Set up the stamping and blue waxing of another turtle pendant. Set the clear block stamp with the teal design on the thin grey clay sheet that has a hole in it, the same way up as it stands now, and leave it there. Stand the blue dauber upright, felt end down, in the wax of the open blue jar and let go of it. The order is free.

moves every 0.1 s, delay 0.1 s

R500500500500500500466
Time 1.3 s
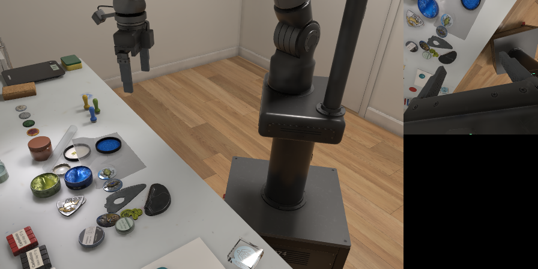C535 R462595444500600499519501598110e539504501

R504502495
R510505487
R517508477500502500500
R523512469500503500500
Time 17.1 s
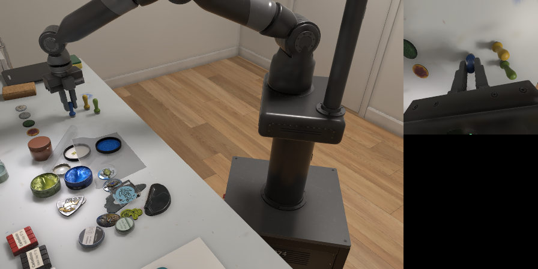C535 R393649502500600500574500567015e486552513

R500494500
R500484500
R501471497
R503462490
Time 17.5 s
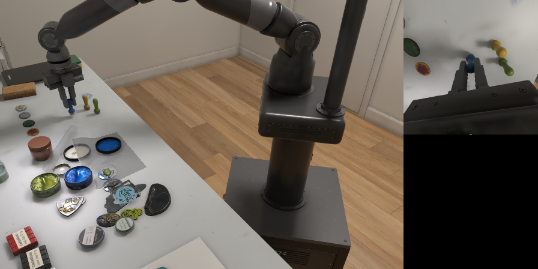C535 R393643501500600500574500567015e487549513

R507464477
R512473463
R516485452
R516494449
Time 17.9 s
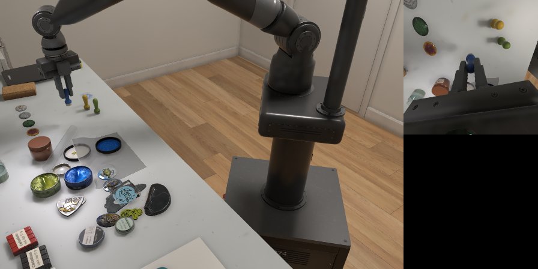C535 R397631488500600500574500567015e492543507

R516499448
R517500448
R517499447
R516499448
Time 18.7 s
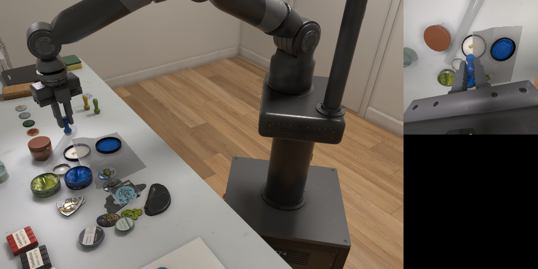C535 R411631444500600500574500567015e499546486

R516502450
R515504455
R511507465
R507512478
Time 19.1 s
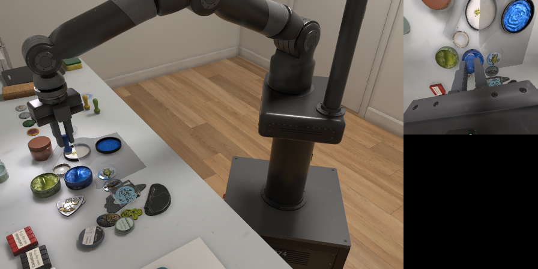C535 R417632425500600500574500567015e501552477

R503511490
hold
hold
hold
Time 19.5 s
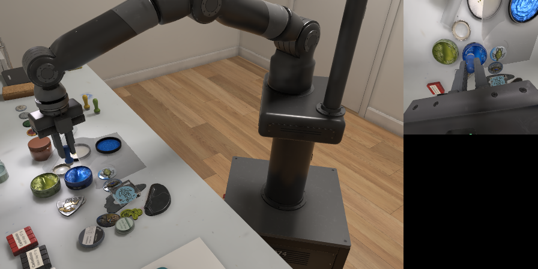C535 R418635422500600500574500567015e501554475

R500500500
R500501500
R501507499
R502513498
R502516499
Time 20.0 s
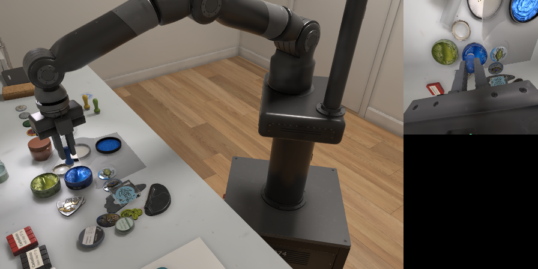C535 R418638422500600500574500567015e500555475

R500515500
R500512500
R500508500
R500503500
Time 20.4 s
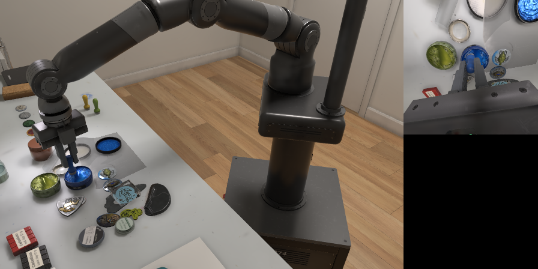C535 R418643422500600500574500567015e500557474

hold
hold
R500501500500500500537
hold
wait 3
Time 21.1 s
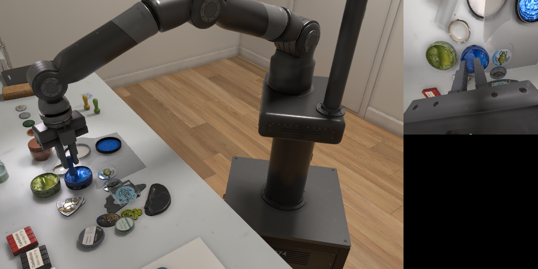C535 R418643422500600500574500567018e500557474

hold
hold
hold
hold
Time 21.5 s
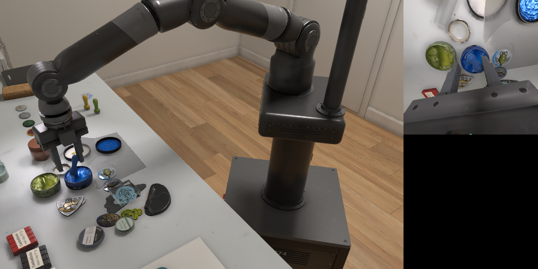C535 R418644422500600500574500567052e500557474

hold
R500495500
R500486500
R501473501
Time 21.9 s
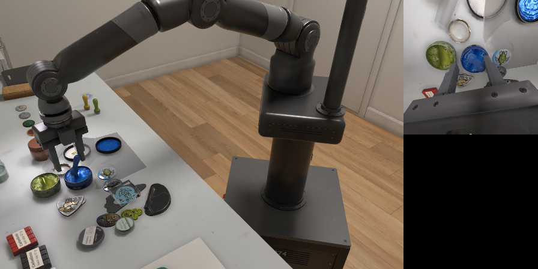C535 R418641422500600500574500567052e500556474

R503462502
R509458506
R517461512
R521469515
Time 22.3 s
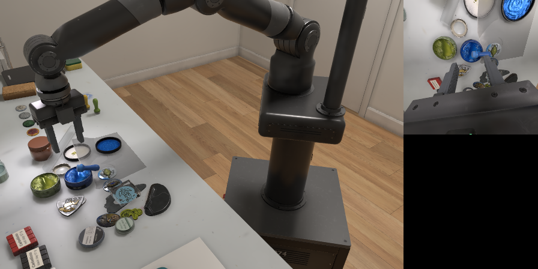C535 R422625424500600500574500567052e505545477

R519478513
R513488509
R506495504
hold
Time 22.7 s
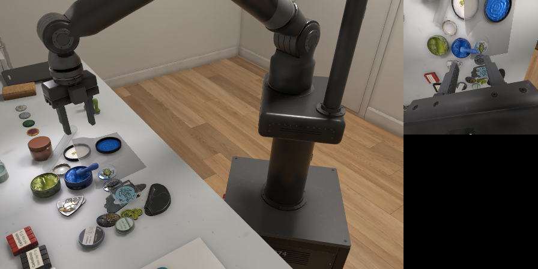C535 R428619428500600500574500567052e510535481

hold
hold
R501504500501495504480
R502509500502489508500
R503509499502486510500
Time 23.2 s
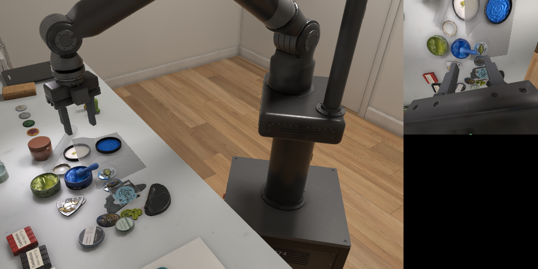C535 R428621428495600501569503573049e512533480

R501507499502485510500
R500507499502485511500
R501507499502485512500
R501507499502485511500
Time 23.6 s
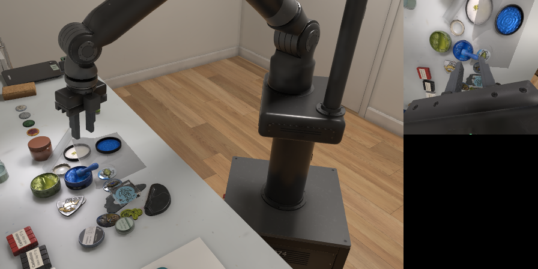C535 R428625428479598501551510586032e518528480

R500505499502485511500
R501507498502485511500
R502506498502485511500
R501507499503485511500
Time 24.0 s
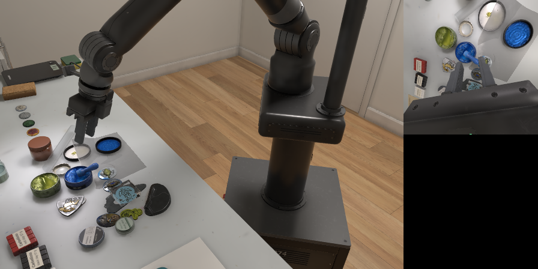C535 R429627427464593498529514595032e522525479

R500506498502485512500
R500506498502485512500
R501506498502485511500
R501506498502485511500
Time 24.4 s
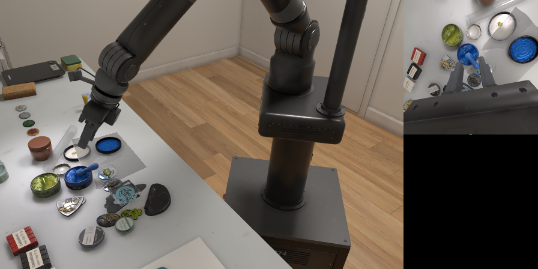C535 R429630426450586491505513599032e527522477

R501506498502485511500
R501506498502485511500
R501506498502485511500
R501506497502485511500
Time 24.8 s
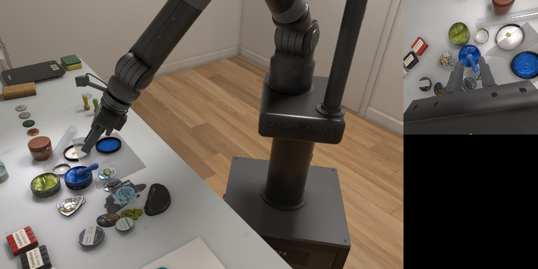C535 R429633425440578482482509598032e532522473

R501507497503486511500
R502509498502486511500
R502511498502487510500
R501514499501492507500
